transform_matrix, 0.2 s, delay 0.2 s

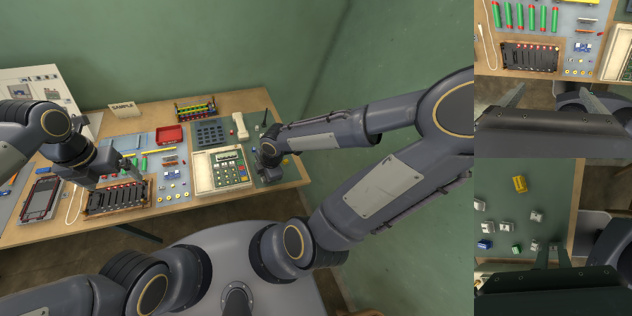R 303 -172 21, 0 0 -100, -99 -14 0, 17. L 301 265 178, 0 0 -100, 0 -100 0, 110. Base. Head -12 57. Camera 40 -14 606, 53 -11 -84, -20 -98 0
right matrix: 0.140 -0.990 0.001 0.303 -0.990 -0.140 0.002 -0.172 -0.002 -0.002 -1.000 0.021; gripper: 0.017
left matrix: 1.000 0.000 -0.002 0.301 0.000 -1.000 0.001 0.265 -0.002 -0.001 -1.000 0.178; gripper: 0.110
base: 0.000 0.000 0.000
head: -0.203 0.999

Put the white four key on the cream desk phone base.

right matrix: 0.334 -0.942 0.006 0.310 -0.942 -0.334 0.001 -0.150 0.001 -0.006 -1.000 0.053; gripper: 0.015
left matrix: 1.000 0.000 -0.001 0.301 0.000 -1.000 0.001 0.265 -0.001 -0.001 -1.000 0.178
